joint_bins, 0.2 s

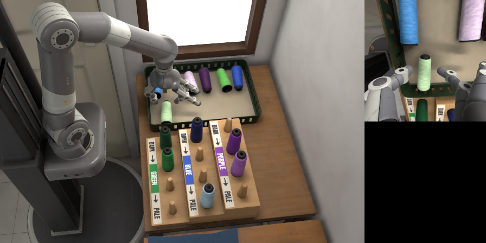R joints -36 5 -9 128 -14 55 17, 409 177 75, 1 0 -100, 100 -8 1, 60, tips 0 -43 176, 30 125 157, 0 41 178, -30 125 157. Torso joints 580. Base. Camera 360 -745 1243, 7 57 -82, 99 -11 1

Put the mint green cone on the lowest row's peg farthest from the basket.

129 135 128 131 134 117 128 85 128 131 128 128 128 128 128 124 128 128 128 128 128 128 128 128
